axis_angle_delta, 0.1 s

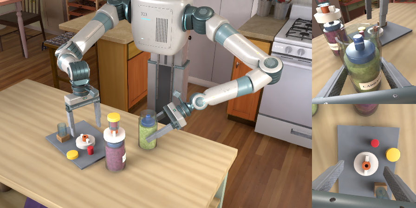R 731 -47 87, 1 5 -100, 88 -48 -1, 104. L 630 179 65, 57 -67 -47, -76 -65 0, 79. Base. Camera 1688 635 887, -80 -31 -51, -38 92 3

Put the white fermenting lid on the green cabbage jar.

right position: 0.4 -0.6 -1.5; rotation: -0.96 0.18 0.23 2.8
left position: 0.0 0.1 -0.3; rotation: 0.67 0.73 0.12 0.4; gripper: 7.6
base: 0.0 0.0 0.0
